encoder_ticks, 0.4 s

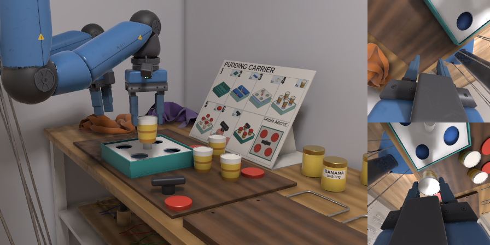R joints -20 -7 120 0 -113 -55, 364 -113 162, 1 0 -100, 97 -26 1, 51. L joints 1 -12 119 6 -103 -52, 371 197 132, 8 -10 -99, -79 -61 0, 46. Torso joints 845. Base. Camera -97 -1034 393, 51 83 -23, 85 -52 0
1821,1970,3413,2048,767,1419,51,2056,1910,3402,2113,881,1460,46,845,0,0,2048

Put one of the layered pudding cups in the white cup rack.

1662,2052,3382,2050,749,1579,46,2056,1910,3402,2113,881,1460,46,845,0,0,2048
